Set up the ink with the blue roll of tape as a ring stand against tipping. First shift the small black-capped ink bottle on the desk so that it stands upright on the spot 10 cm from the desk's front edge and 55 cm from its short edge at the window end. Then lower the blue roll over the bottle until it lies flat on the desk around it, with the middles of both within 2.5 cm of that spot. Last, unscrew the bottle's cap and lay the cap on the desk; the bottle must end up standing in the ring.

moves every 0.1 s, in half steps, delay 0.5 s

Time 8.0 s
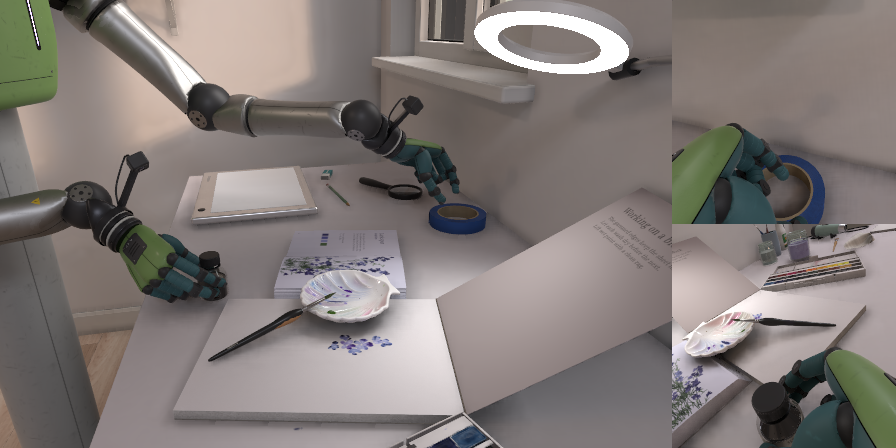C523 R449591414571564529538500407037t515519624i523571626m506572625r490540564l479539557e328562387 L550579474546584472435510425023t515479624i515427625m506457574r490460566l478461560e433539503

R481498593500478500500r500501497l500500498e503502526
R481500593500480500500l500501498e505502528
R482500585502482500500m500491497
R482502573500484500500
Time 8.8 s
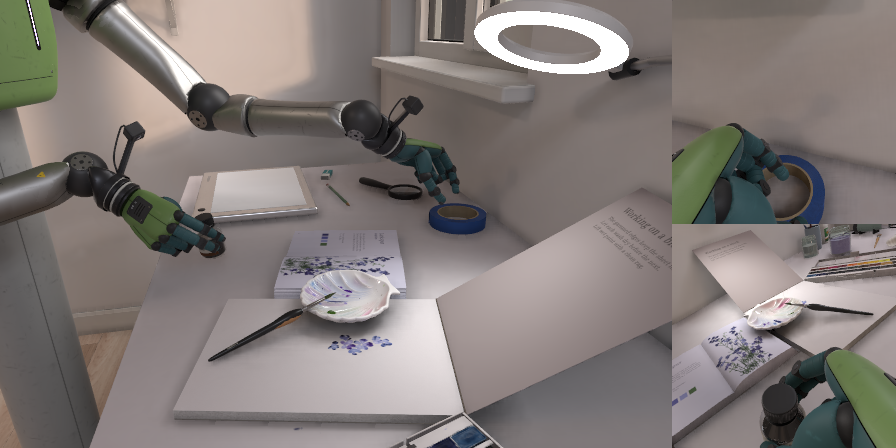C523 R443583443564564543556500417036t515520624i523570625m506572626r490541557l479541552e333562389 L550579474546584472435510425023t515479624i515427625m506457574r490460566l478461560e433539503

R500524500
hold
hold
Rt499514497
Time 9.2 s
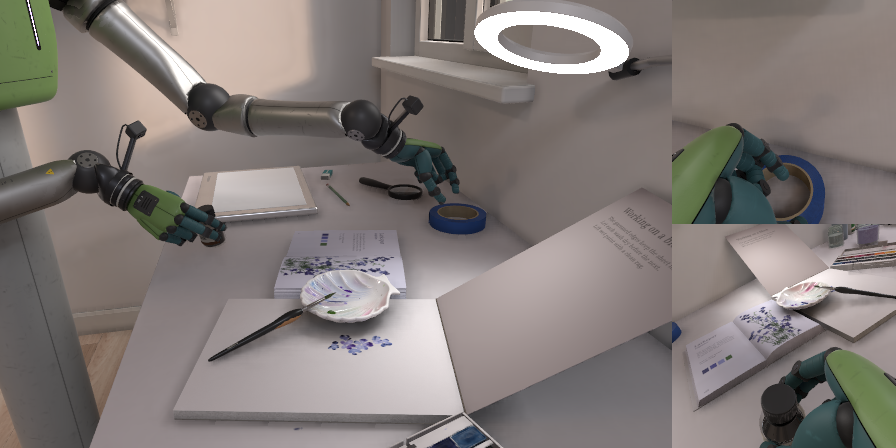C523 R440587453560564547562499422036t515520624i523569625m506572625r490542556l478542551e333562392 L550579474546584472435510425023t515479624i515427625m506457574r490460566l478461560e433539503

R498502500t500507499i500497499m500496499
Rt500499500i500501500m500501500
hold
Rt500498500i500502500m500502500
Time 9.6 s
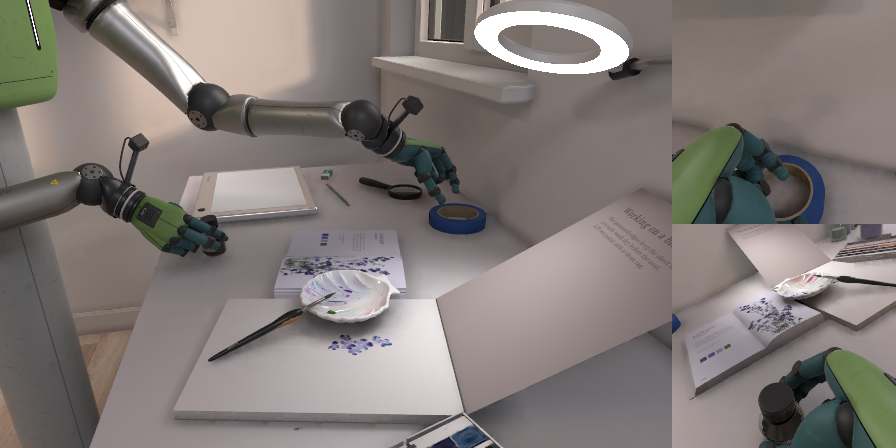C523 R440590453560564547562499422036t516520624i523570625m506572625r490543556l478542551e334563391 L550579474546584472435510425023t515479624i515427625m506457574r490460566l478461560e433539503

Rt500498500i500502500m500502500
Rt500497500i500503500m500503500
Rt500492500i500510500m500508500r500499502l500499501
Rt499493500i500511500m500508500r500498506l501498505
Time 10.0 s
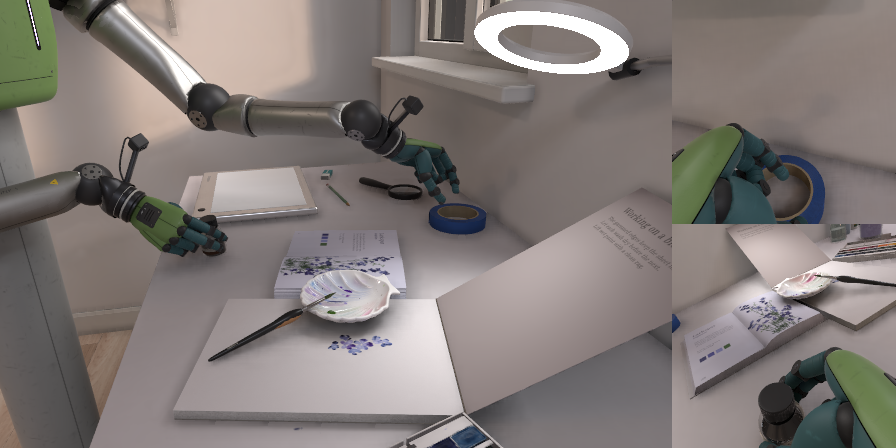C523 R440591453560564547562500422038t516519625i524571625m506573625r490543556l478542551e334563391 L550579474546584472435510425023t515479624i515427625m506457574r490460566l478461560e433539503

Ri500508500r500498504l500498504
Rr500499507l501498506
Rr500499505
Rr500499505l501500504
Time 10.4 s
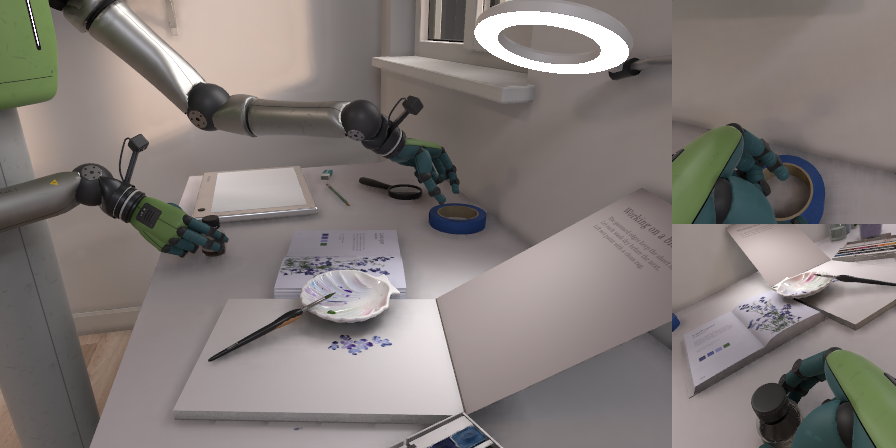C523 R440591453560564547562500422044t516516625i524574626m507576625r490543556l478542551e334563391 L550579474546584472435510425023t515479624i515427625m506457574r490460566l478461560e433539503

R492494494r500500502l500500502
R477486481t500501500
R458478466500500502500
R442472455
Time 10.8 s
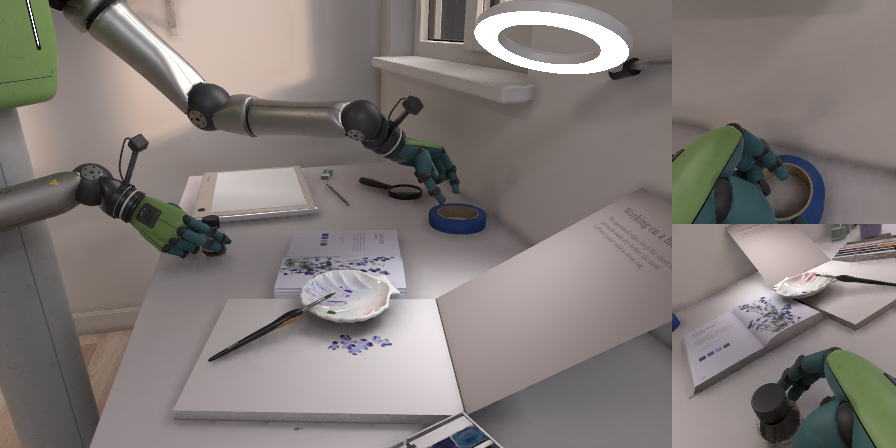C523 R440591453560564547562500422058t515510625i524583626m507583625r490541562l478539557e334563391 L550579474546584472435510425023t515479624i515427625m506457574r490460566l478461560e433539503

R433470448498500504500e443480443 L500512500
R427472442494500506500 L500528498
R427472440494500508500 L500538498
R427474442494500508500 L498536498
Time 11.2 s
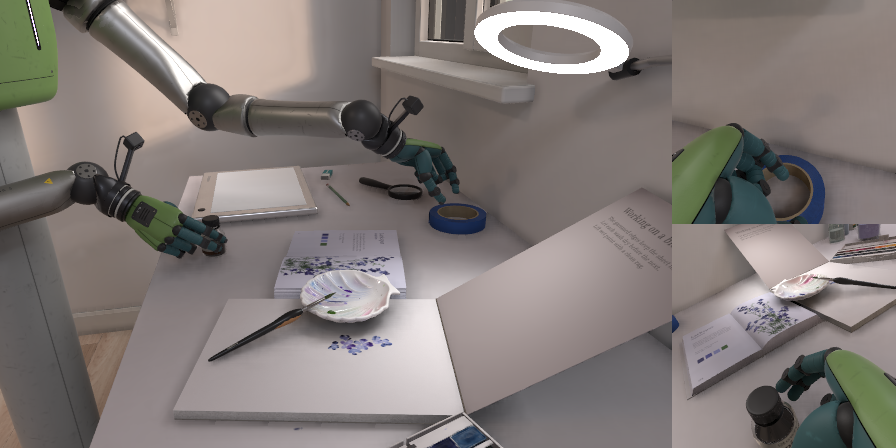C523 R436588450560564547562500422058t515510625i524583626m507583625r490540566l478539559e328562387 L550579474546584472435510425023t515479624i515427625m506457574r490460566l478461560e433539503

R433476446494500508500e451464443 L498526498
R442480453494500508500
R454484464496500506500
R465488472498500504500
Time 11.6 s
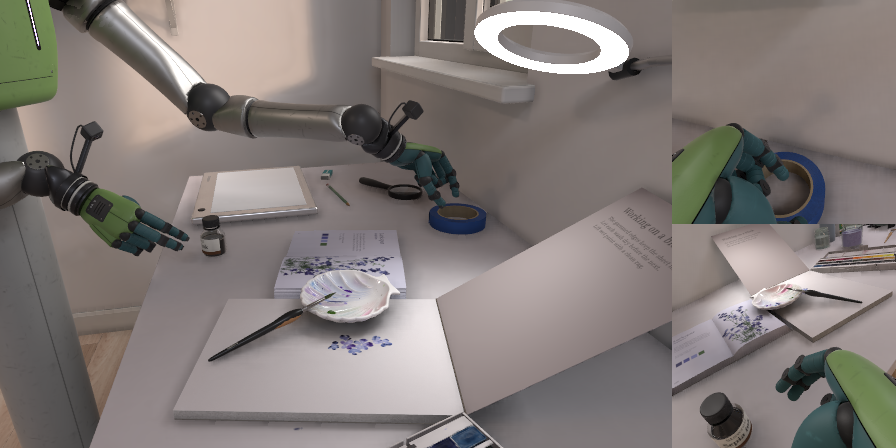C523 R421582438557568546562500422058t515510625i524583626m507583625r490540566l478539559e315556375 L550583474546584472435510425023t515479624i515427625m506457574r490460566l478461560e433539502

R479492483498500502500 L500500502
R492498494
hold
hold
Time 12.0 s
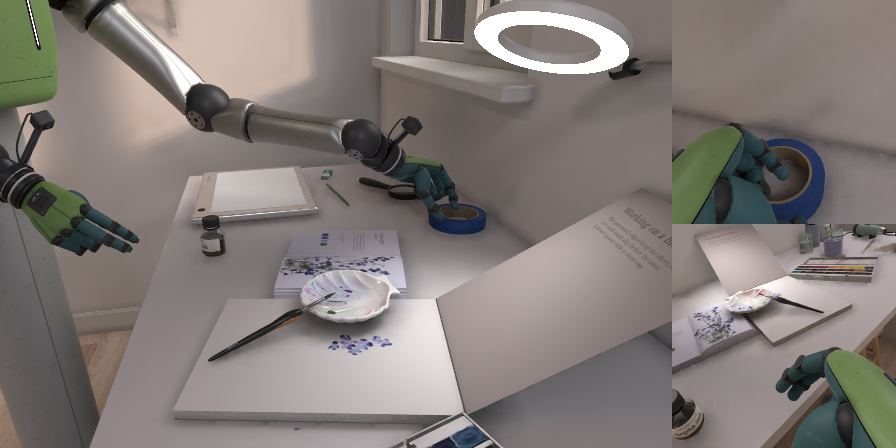C523 R407577427553573543563500422058t515510625i524583626m507583625r490540566l478539559e305548364 L550587474546584472435510425023t515479624i515427625m506457574r490460566l478461560e433539501

hold
L500504500
L500508500
L500510498
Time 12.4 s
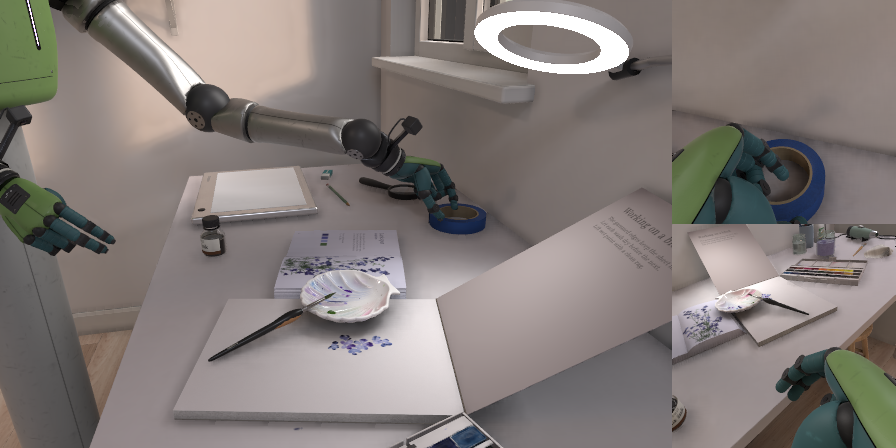C523 R403576424552574542563500422058t515510625i524583626m507583625r490540566l478539559e303546361 L550587474546584472435510425023t515479624i515427625m506457574r490460566l478461560e433539501

L500510498
L500510500
L500510500
L500512500
L500512500
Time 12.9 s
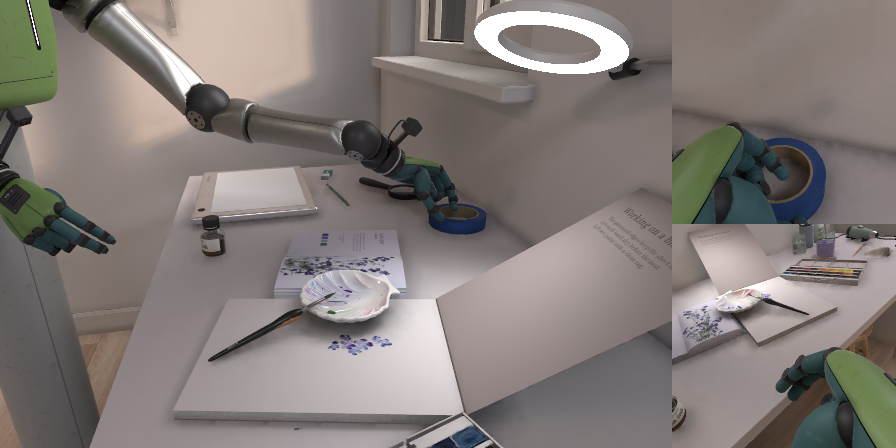C523 R403576424552574542563500422058t515510625i524583626m507583625r490540566l478539559e303546361 L550588474546584472435510425023t515479624i515427625m506457574r490460566l478461560e433539500

L500510500
L500510500
L500510500
L500510500
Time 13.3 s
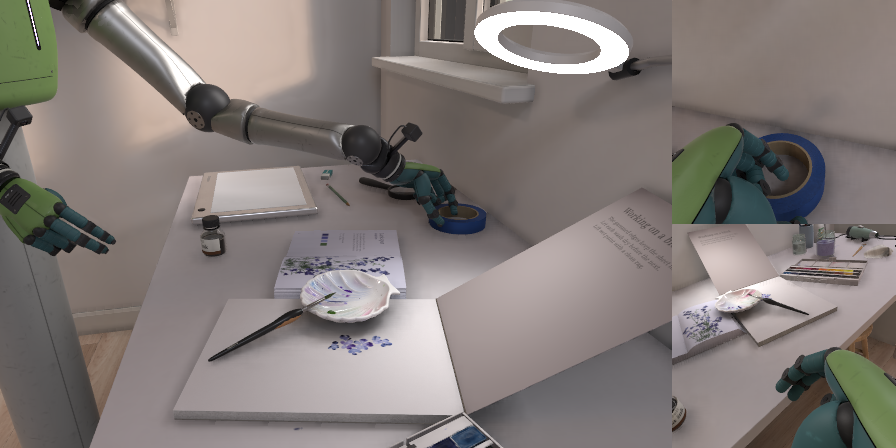C523 R403576424552574542563500422058t515510625i524583626m507583625r490540566l478539559e303546361 L550591474546584472435510425023t515479624i515427625m506457574r490460566l478461560e433539500

L500510500
L500512500
L500500500
Lr500500501
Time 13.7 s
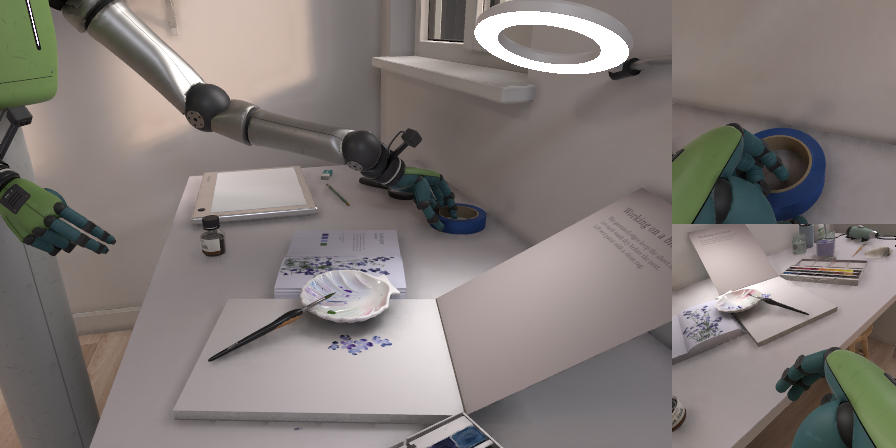C523 R403576424552574542563500422058t515510625i524583626m507583625r490540566l478539559e303546361 L550593474546584472435510425023t515479624i515427625m506457574r490460566l478461560e433538499

L500500500
hold
hold
hold
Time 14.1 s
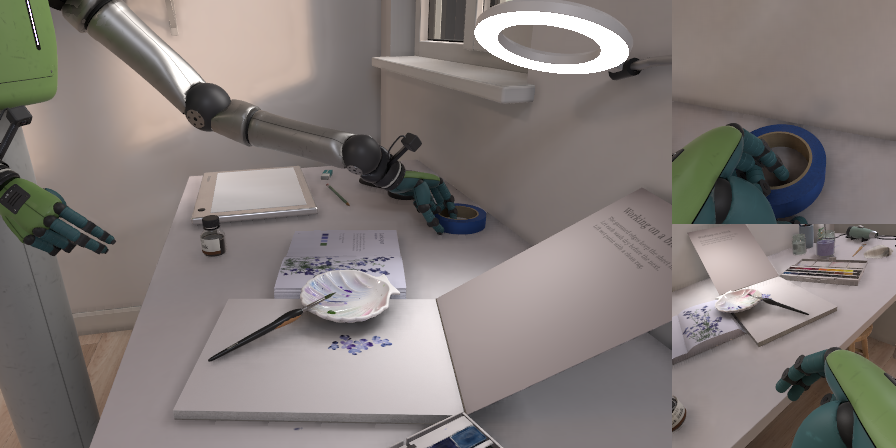C523 R403576424552574542563500422058t515510625i524583626m507583625r490540566l478539559e303546361 L550594474546584473435511425023t515479624i515427625m506457574r490460566l478461560e433538498

Lt500497500i500502500
Lt500495500i500505500
Lt500495500
Lt500495500i500505500
Lt500496500i500505500
Lt500496500i500505500
Lt500496500i500505500
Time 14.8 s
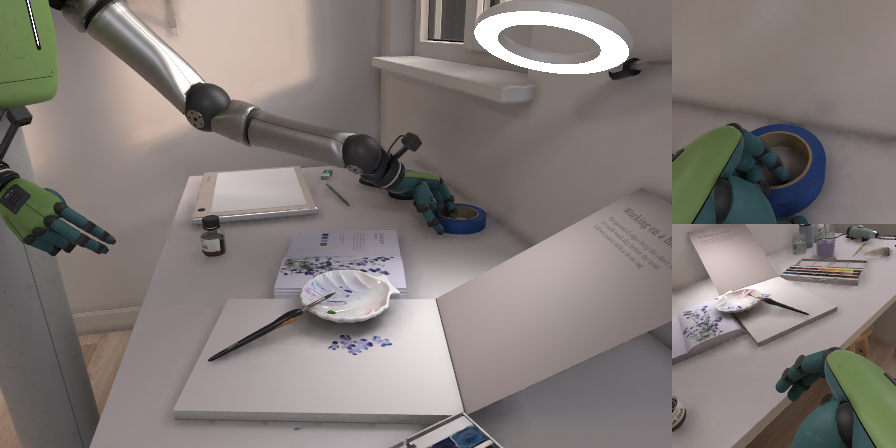C523 R403576424552574542563500422058t515510625i524583626m507583625r490540566l478539559e303546361 L550594474546584472435510425020t515477624i515428625m506457574r490460566l478461560e433538498

Lt500496500i500505500
Lt500496500i500505500
Lt500501500i500505500
Li501505500
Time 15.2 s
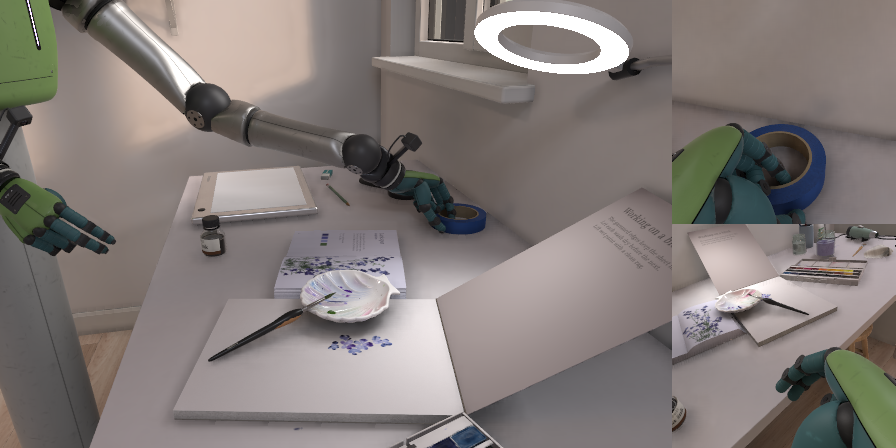C523 R403576424552574542563500422058t515510625i524583626m507583625r490540566l478539559e303546361 L550594474546584472435510425011t515472624i515435625m506457574r490460566l478461560e433538499

Lt500492498i501507498m500500499r500500499l501500499
Lt501484496i502513495m500500497r500500497l501500497
Lt502477493i503518492
L500496500t502479493m500500497r500500497
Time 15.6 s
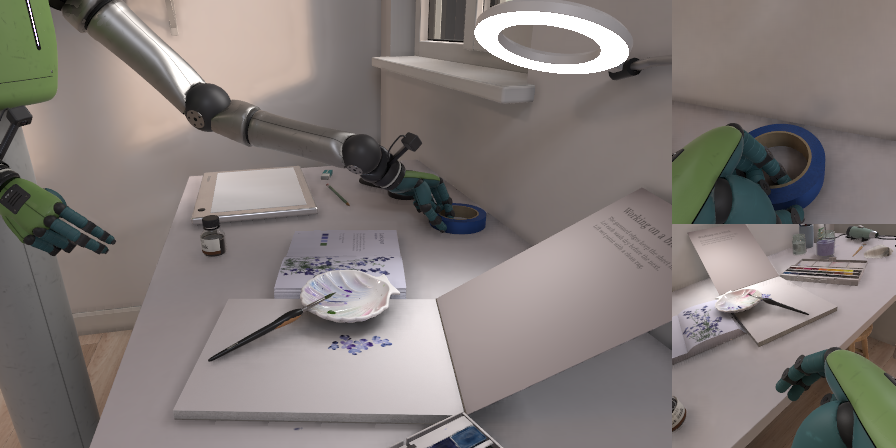C523 R403576424552574542563500422058t515510625i524583626m507583625r490540566l478539559e303546361 L550594474546584472435510425006t515469625i515439626m506457574r490460566l478461560e433538499

L498478500t502479493i504519492m500500497r500500497l501500497
L498456500m500500497r500500497
L492432498m500500497r500500497
L480422497500502500500i500520491m500500497r500500497l500500498
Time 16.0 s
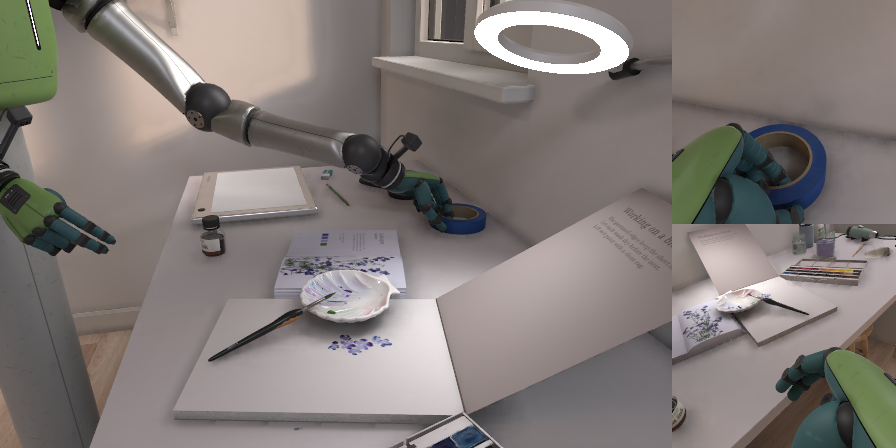C523 R403576424552574542563500422058t515510625i524583626m507583625r490540566l478539559e303546361 L550594474546584472435510425004t515468624i516442625m506456572r490460564l479461558e433538499

L450436491500508500500
L421462486500514500500t505481493m500500497r500499497l500500498e443542551
L405480483500516500500i504519492m500500497l500499498e433544555
L403488481500516500500e433538549
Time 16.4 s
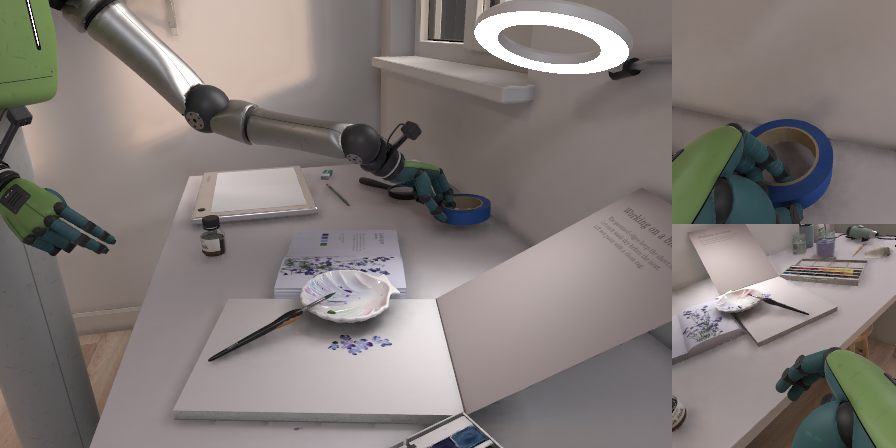C523 R403576424552574542563500422058t515510625i524583626m507583625r490540566l478539559e303546361 L549585474546584472435510425003t514467624i520442626m506456569r490460561l479461555e432540501

L399492481500518500500e432532547
L399492483500518500500t501481493m500499498r500499499l500499499e432528547
L401492481500516500500e436522543
L401492479500516500500e438516541
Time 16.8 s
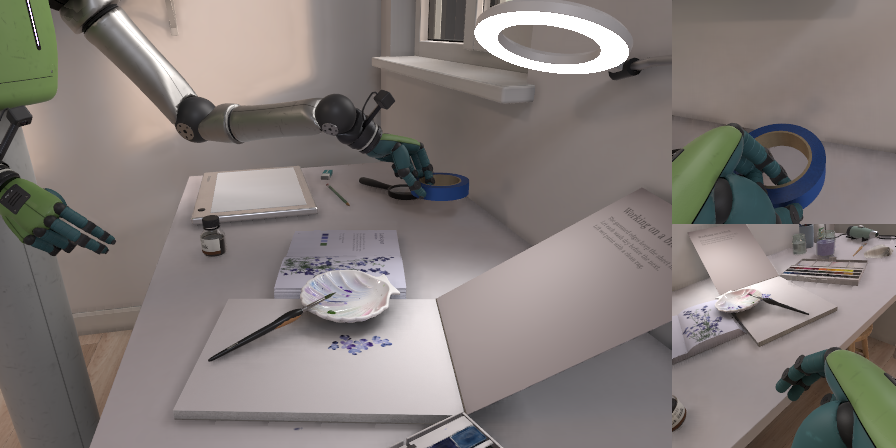C523 R403576424552574542563500422058t515510625i524583626m507583625r490540566l478539559e303546361 L534575471543584468429510430003t516467624i516441625m506456565r490460558l479460553e421548511

L401492481500518500500r499498499l500499499e438512541
L401494483500518500500e440508539
L399492481500518500500e440506539
L399492481500516500500e442502537
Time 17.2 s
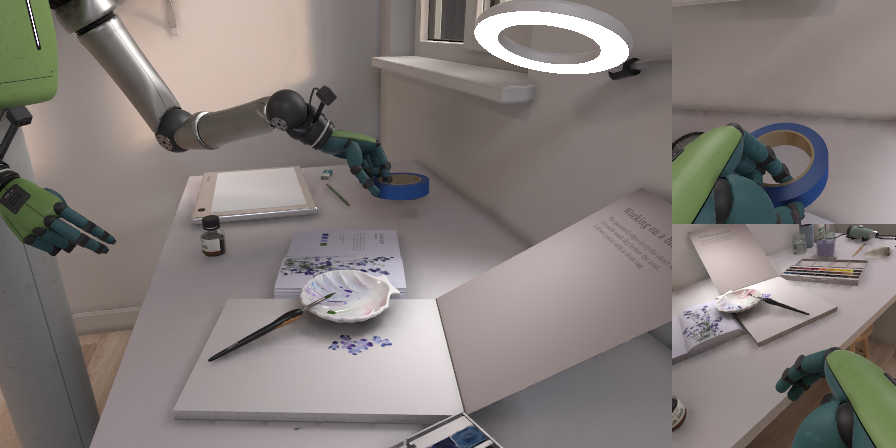C523 R403576424552574542563500422058t515510625i524583626m507583625r490540566l478539559e303546361 L512573467539584463421510439003t517467624i519441626m506455563r490459557l478459551e406554520

L401492483500516500500
L401492481500518500500
L399492481500518500500
L401492481500516500500e446492531
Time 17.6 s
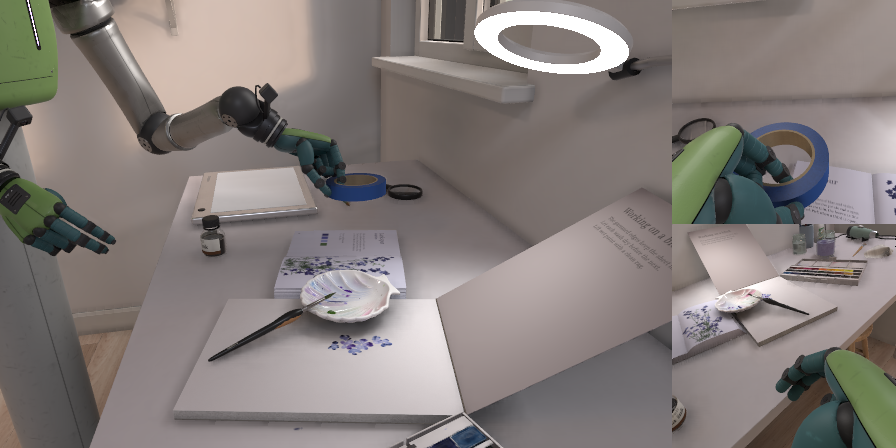C523 R403576424552574542563500422058t515510625i524583626m507583625r490540566l478539559e303546361 L489571462535584459414511450003t516467624i519441626m506455562r490457556l478458551e392556529

L403492481500516500500e450488531
L401492481500516500500e447488527
L401496481500514502500t503481493i501520492
L405500483500510502500
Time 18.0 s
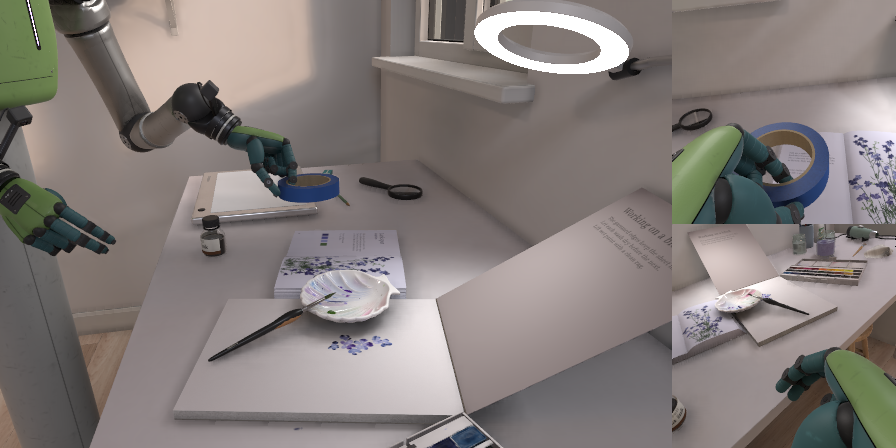C523 R403576424552574542563500422058t515510625i524583626m507583625r490540566l478539559e303546361 L467569458529584455409511461003t516467624i519441626m506455562r490457556l478458551e379556536

L417504484
L450504489
L484502497
hold
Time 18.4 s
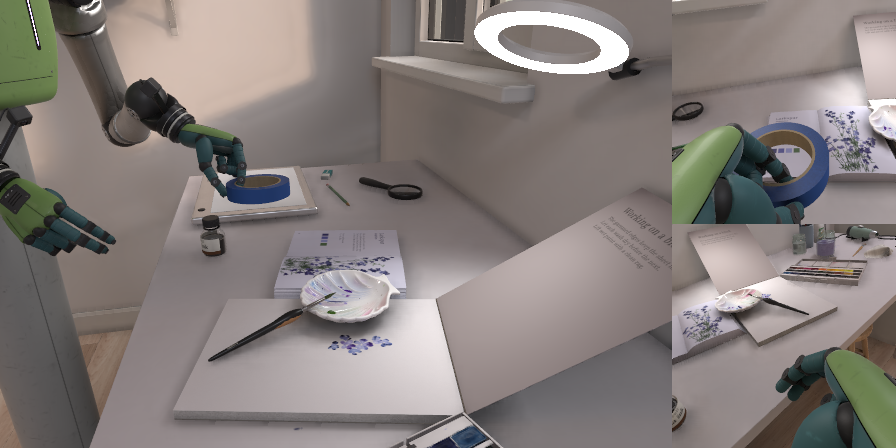C523 R403576424552574542563500422058t515510625i524583626m507583625r490540566l478539559e303546361 L445567454524584452405511471003t516467624i519441626m506455562r490457556l478458551e367553541

hold
hold
L496502504500508498500
L488504509500516498500e514476545
